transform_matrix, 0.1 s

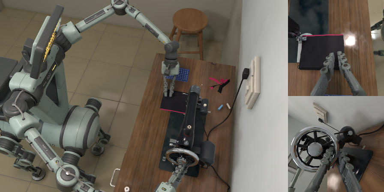R 777 -229 878, 34 94 3, 31 -8 -95, 18. L 642 182 799, 7 -41 -91, -98 -18 0, 12. Camera 731 -729 1978, -14 58 -80, 97 23 0
right matrix: 0.888 0.314 0.336 0.777 -0.329 -0.079 0.941 -0.229 0.322 -0.946 0.033 0.878; gripper: 0.018
left matrix: 0.162 -0.984 0.072 0.642 -0.893 -0.178 -0.413 0.182 0.419 0.003 -0.908 0.799; gripper: 0.012

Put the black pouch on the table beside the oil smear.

right matrix: 0.888 0.313 0.336 0.776 -0.328 -0.079 0.941 -0.230 0.322 -0.946 0.033 0.878; gripper: 0.033
left matrix: 0.162 -0.984 0.072 0.641 -0.893 -0.178 -0.413 0.182 0.419 0.002 -0.908 0.788
